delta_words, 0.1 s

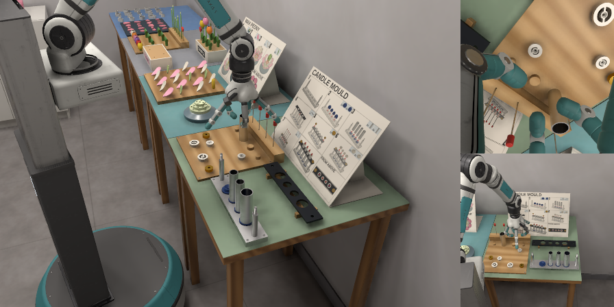R 33 653 1143, 0 100 0, -17 0 99, 43, tips 0 -30 133, 113 -37 129, 17 24 132, -17 24 133, -113 -37 129. Camera 799, 0 56 83, 100 0 0

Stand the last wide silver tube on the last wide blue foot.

R right 6 down 9 away 51 ccw 7 close 1t500501500i500500500m500500500r500500500l500500500
